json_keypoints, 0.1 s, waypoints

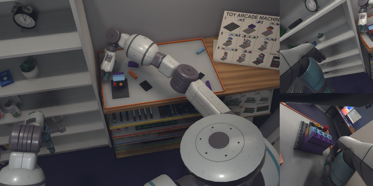R 908 84 7, 9 17 -98, -68 73 6, 0, tips 25 43 133, 27 73 135, 9 54 84. L 561 473 275, 0 0 -100, -100 0 0, 119, tips 21 14 152, 30 -130 154, 6 -130 154. Camera 28 340 1183, 49 -26 -83, -47 -88 0
{"right": {"points": [896.7, 64.3, 124.9, 914.3, 76.8, 6.5, 900.8, 91.5, 7.7], "thumb": [24.5, 43.2, 132.8], "index": [27.2, 73.1, 135.4], "middle": [8.5, 53.7, 83.8]}, "left": {"points": [560.9, 472.7, 394.5, 491.4, 472.7, 274.5, 630.4, 472.7, 274.5], "thumb": [21.4, 13.5, 151.9], "index": [29.9, -129.6, 153.6], "middle": [5.7, -130.1, 154.5]}}

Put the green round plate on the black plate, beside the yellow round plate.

{"right": {"points": [896.7, 64.7, 129.0, 914.2, 77.1, 10.5, 900.7, 91.8, 11.7], "thumb": [24.3, 44.7, 132.9], "index": [27.7, 69.9, 134.3], "middle": [8.5, 54.7, 80.8]}, "left": {"points": [560.9, 473.2, 394.4, 491.3, 473.2, 274.4, 630.3, 473.2, 274.3]}}
